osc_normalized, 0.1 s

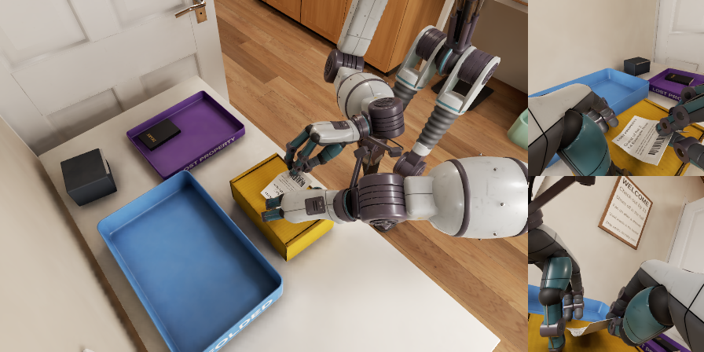R 680 56 147, 72 -16 -68, 57 -42 71, 0, tips 21 51 153, 30 63 155, 6 64 153. L 746 111 108, -14 -46 -88, -89 45 -9, 76, tips 21 -10 153, 30 -106 155, 6 -107 154. Base. Camera 1051 423 834, -35 -47 -81, -77 63 -4

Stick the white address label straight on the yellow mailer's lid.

[0.000, 0.000, 0.000, 0.000, 0.000, 0.000, 1.00, 0.000, 0.000, 0.000, 0.000, 0.000, 0.000, 0.000, 0.000, 0.000, 0.000, 0.000, 0.000, 0.000, 0.000, 0.000, -0.31, 0.000, 0.000, 0.000, 0.000, 0.000, 0.000, 0.001, -0.007, 0.005, 0.000, 0.000, 0.000]
